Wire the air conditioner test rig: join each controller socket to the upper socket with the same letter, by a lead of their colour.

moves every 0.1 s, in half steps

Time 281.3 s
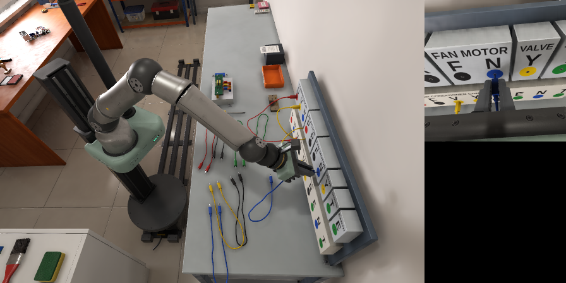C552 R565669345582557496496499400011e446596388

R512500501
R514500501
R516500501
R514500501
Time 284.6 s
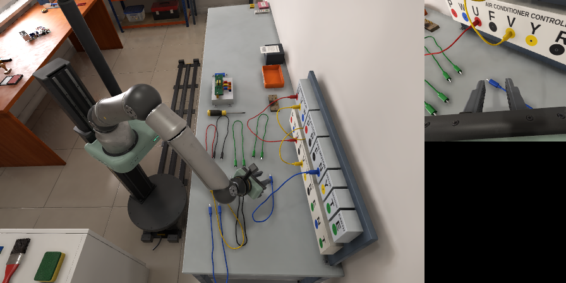C552 R533703361565557551562500421033e444605370

R497532510
R500510502
hold
hold
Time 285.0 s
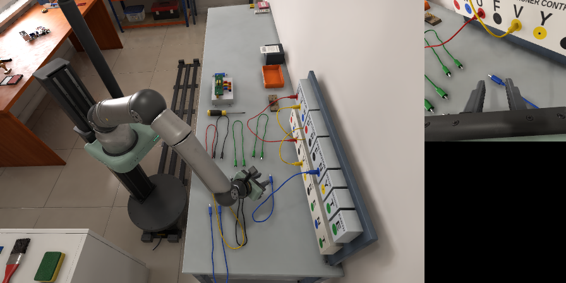C552 R532707362563557552564500423033e446607370

R511506511500484500500
R523512521500468500500
R528524528500460500500
R530532530500458500500
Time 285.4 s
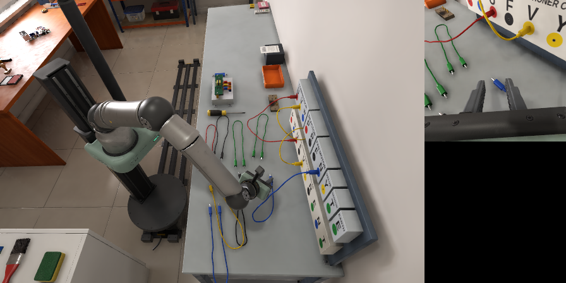C552 R536710366552557564578500437033e451616369

R534552532500466500500
R534564528500478500500
R521542517500490500500
R508514506
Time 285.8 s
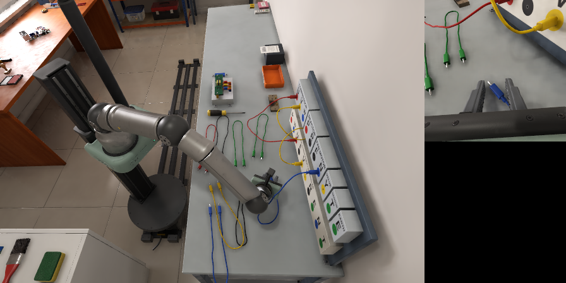C552 R543721372538557572588500453033e458634369

hold
hold
hold
hold
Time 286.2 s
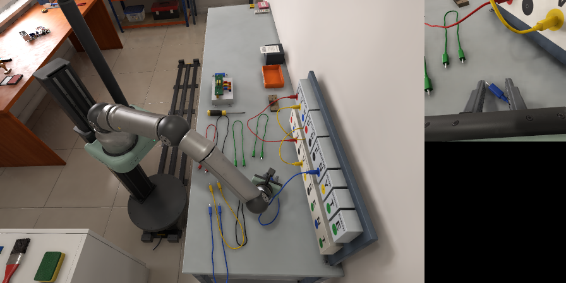C552 R543721372539557572588500453033e458634369

hold
hold
hold
R502504502500492500503
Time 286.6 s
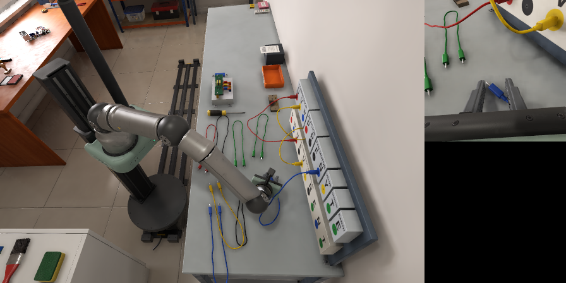C552 R543721372539557572588500452033e458634369

R502508504500484500500
R502514506500488500500
R502514504500494500500
R500512502
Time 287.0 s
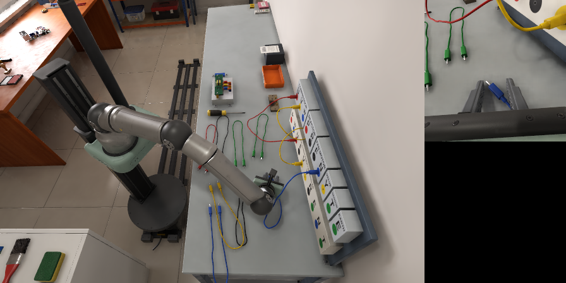C552 R543723373533557575591500460036e459640369

R500510500
R500506500
hold
hold
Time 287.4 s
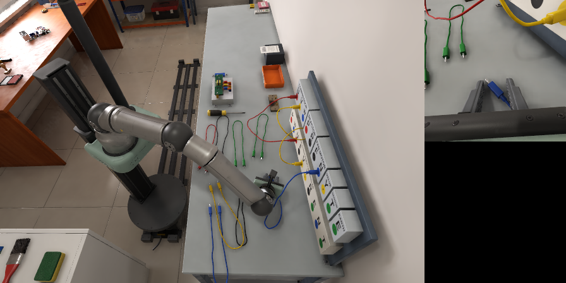C552 R543724373533557575592500460036e460641369

R500500500500500500464
hold
hold
hold
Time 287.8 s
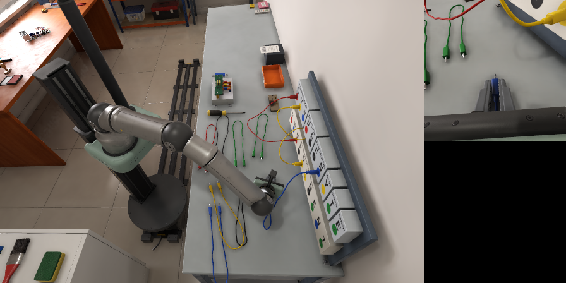C552 R543724373533557575592500460011e460641369

hold
hold
hold
hold
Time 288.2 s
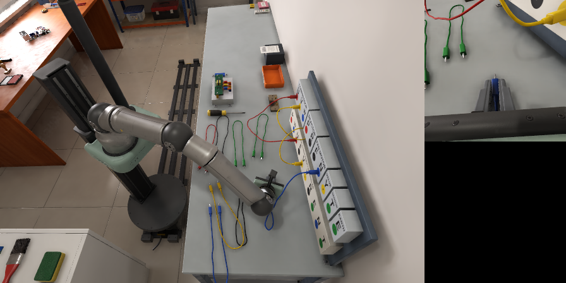C552 R543724373533557575592500460011e460641369

R492476496
R482450491500502500500
R469428478500514500500
R458418466500526500500e460386500
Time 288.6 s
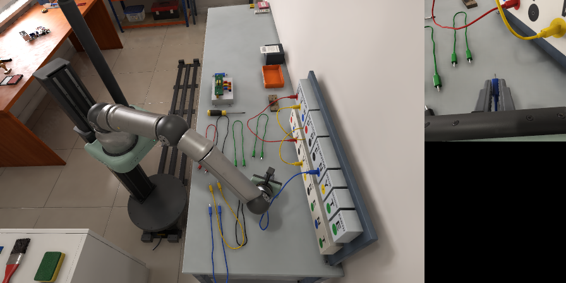C552 R540715371536557573590500456011e456629368

R453416453500534500500e450384503
R453424445500538500500e446398503
R457434439502542500500
R460440436500544502500
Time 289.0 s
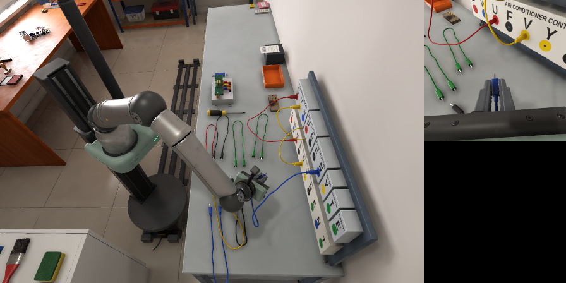C552 R530698359556557560573500432011e444606369

R464448432500546502500
R470454428500548500500
R478462425500548500500
R486470421500548500500
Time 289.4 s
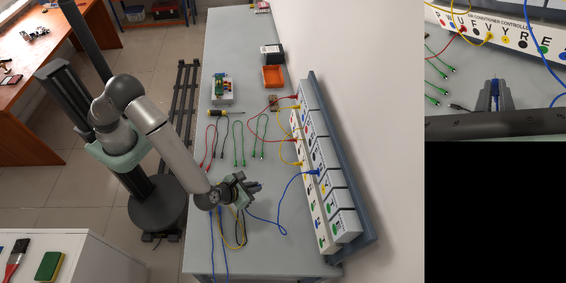C552 R523688343573557536544500410011e434593370

R505482420500550500500
R521494419500550500500
R546512424498546500500
R570528432498540500500
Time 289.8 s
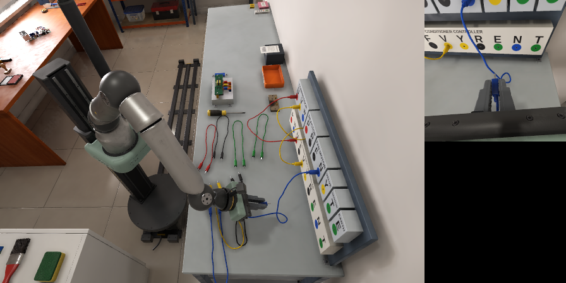C552 R527686326582557508509500400011e433593371

R589542449500526500500e559564491
R600550464500514500500
R604556476498506500500
R601554486
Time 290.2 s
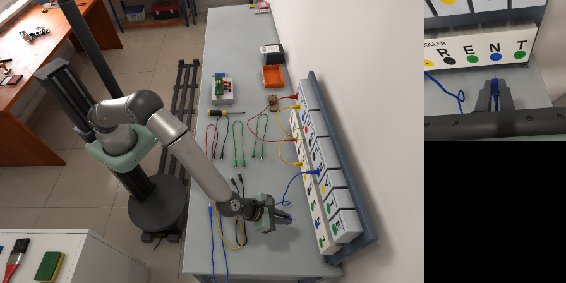C552 R548697316581558497496500400011e446609368

R580542495
R554528499
R526514501
hold
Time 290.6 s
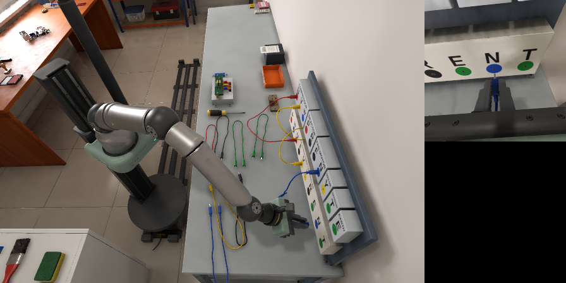C552 R560703315582558496495500400011e453622367

R502500502
hold
hold
hold
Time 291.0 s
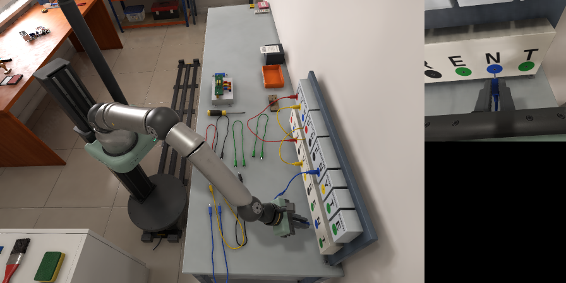C552 R560703315582558496496500400011e453622367

hold
R504500500
R508500498
R510502499
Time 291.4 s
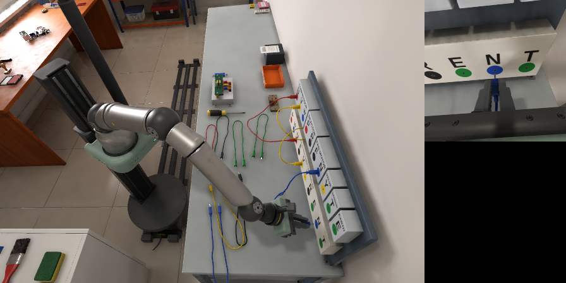C552 R561703315582558497496500400011e453623367

R510502499
R512500499
R512500501
R512500501
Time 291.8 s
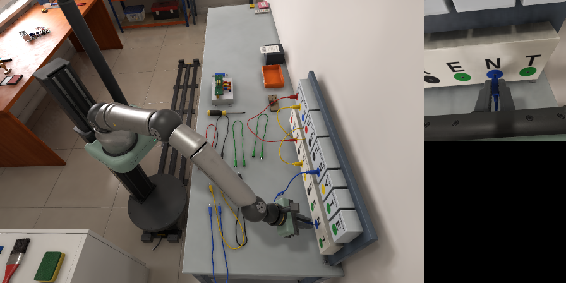C552 R563703315582558496496500400011e454625367

R512500501
R512500501
R514500501
R516500499
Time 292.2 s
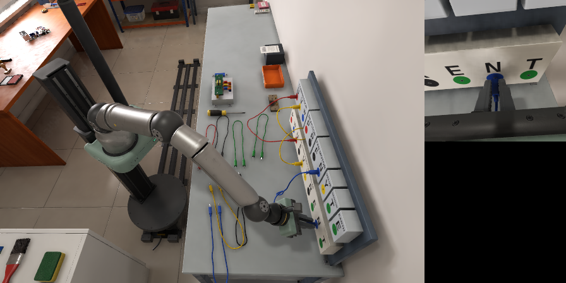C552 R565703315581558497496500400011e455627368

R518500499
R518500501
R514500501
hold
hold
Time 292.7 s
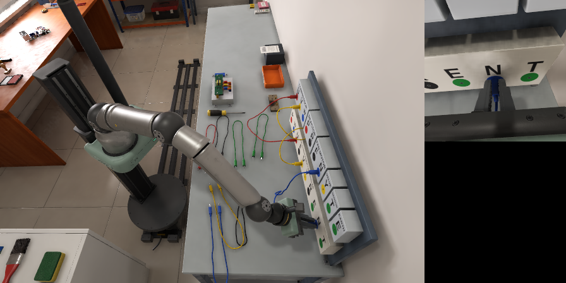C552 R566703315581558497496500400011e456629368

R508500500
R502500500500500498514
R500500500
hold
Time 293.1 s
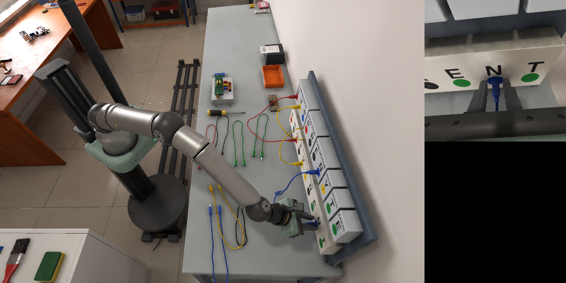C552 R566703315582558497496500400025e456628368

hold
R500500500
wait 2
R490492499
R478484501
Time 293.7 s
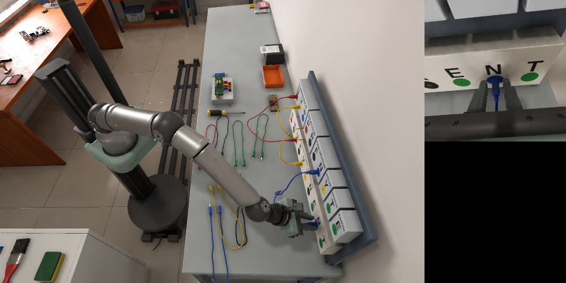C552 R565703315582558497496500400025e455627368

R462472502
R448468503500500500508
R426472504e462426504
R405480509500498500500e456424504
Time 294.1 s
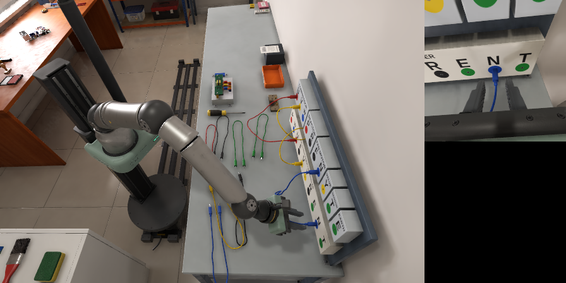C552 R554697316582557496496500400033e449614368

R393484514500488500500
R391486520500478500500
R396488526500466502500
R404490533500458502500
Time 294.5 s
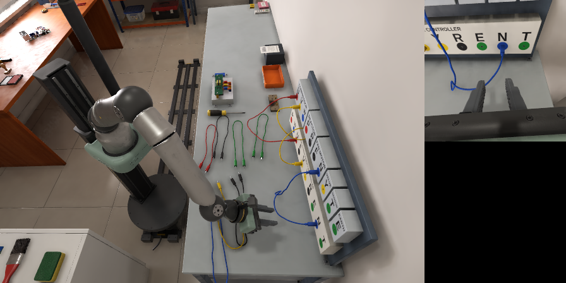C552 R530693320582557508511499401033e437600366

R418494537502452500500
R430498542502448500500
R443500543502446502500
R453502543502446502500
